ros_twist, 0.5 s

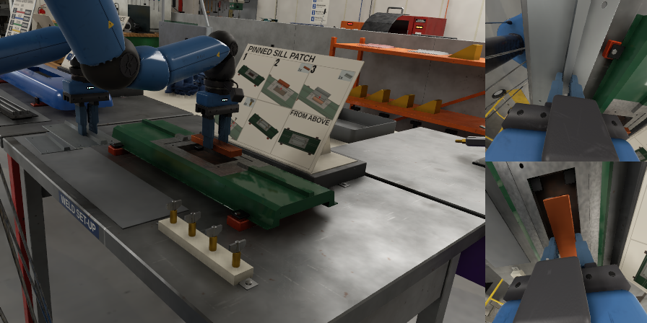R 551 -73 92, 0 0 -100, 100 3 0, 36. L 324 150 94, 0 0 -100, 100 3 0, 16. Base. Camera -79 -892 399, 63 71 -32, 76 -64 7

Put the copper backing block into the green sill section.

right_twist: {linear: {x: -0.006, y: 0.024, z: -0.008}, angular: {x: 0.00, y: 0.00, z: 0.00}}
right_gripper: {position: 0.000}
left_twist: {linear: {x: 0.000, y: 0.000, z: 0.000}, angular: {x: 0.00, y: 0.00, z: 0.00}}
left_gripper: {position: 0.000}
cmd_vel: {linear: {x: 0.000, y: 0.000}, angular: {z: 0.000}}
